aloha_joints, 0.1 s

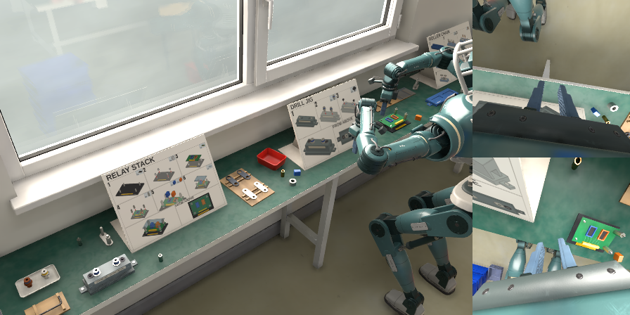R joints 104 15 -95 95 -77 88 49, 423 -1 138, 0 0 -100, 50 -87 0, 28. L joints 123 84 -111 134 100 -96 46, 302 321 131, -1 1 -100, 6 100 0, 28. Torso joints 268. Base. Camera -558 1626 1229, 63 -48 -61, -61 -79 0
[2.147, 1.468, -1.943, 2.343, 1.753, -1.682, 0.809, 0.25, 1.808, 0.270, -1.652, 1.663, -1.348, 1.530, 0.862, 0.25, 0.268, 0.000, 0.000, 0.000]

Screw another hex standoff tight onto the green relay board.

[2.146, 1.468, -1.944, 2.341, 1.752, -1.682, 0.808, 0.25, 1.808, 0.268, -1.652, 1.661, -1.348, 1.530, 0.861, 0.25, 0.268, 0.000, 0.019, 0.000]
